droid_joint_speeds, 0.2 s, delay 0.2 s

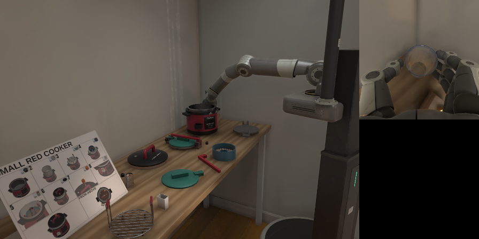R joints -23 81 -36 55 1 16 131, 947 2 69, 66 -29 -70, -39 -92 2, 76, tips 0 -50 176, 30 48 178, 0 49 178, -30 48 178. Torso joints 892. Base. Camera -640 1325 607, 80 -53 -28, -57 -82 -5

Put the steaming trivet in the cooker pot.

[-0.06, -0.10, 0.00, 0.16, 0.01, -0.06, 0.00, 0.50, 0.000, 0.000, 0.000, 0.000, 0.000, 0.000, 0.000, 0.000, 0.000, 0.000, 0.000, 0.000, 0.001, 0.000, 0.000, 0.00]
